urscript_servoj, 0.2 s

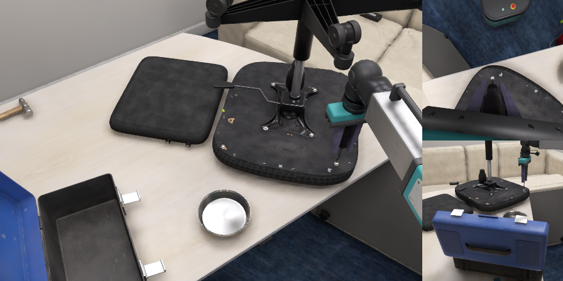R joints 24 88 173 0 -88 0, 683 -280 148, 0 0 -100, 40 92 0, 32. Torso joints 685. Camera 239 413 1070, 56 -33 -76, -54 -84 -3
servoj([0.4164, 1.5286, 0.173, -0.0001, -1.5291, -0.0083])
rq_move(192)
set_torso([0.685])

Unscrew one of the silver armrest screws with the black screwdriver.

servoj([0.4179, 1.5272, 0.173, 0.0000, -1.5274, 0.2869])
rq_move(255)
